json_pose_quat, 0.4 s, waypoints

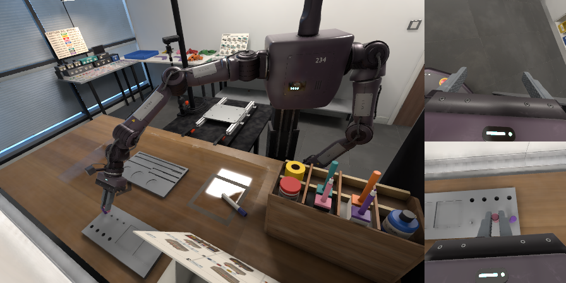R 509 -773 983, 59 -25 -77, -38 -92 1, 13. L 18 271 615, -20 66 -72, 71 60 36, 110. Base. Camera 906 -270 1576, -79 -13 -60, -9 99 -10
{"right": {"position": [0.509, -0.773, 0.983], "rotation": [0.069, 0.923, -0.182, 0.332], "gripper": 0.013}, "left": {"position": [0.018, 0.271, 0.615], "rotation": [0.230, -0.333, -0.866, -0.295], "gripper": 0.110}, "base": [0.000, 0.000, 0.000]}

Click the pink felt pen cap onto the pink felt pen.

{"right": {"position": [0.532, -0.658, 1.059], "rotation": [0.030, 0.960, -0.030, 0.278], "gripper": 0.000}}
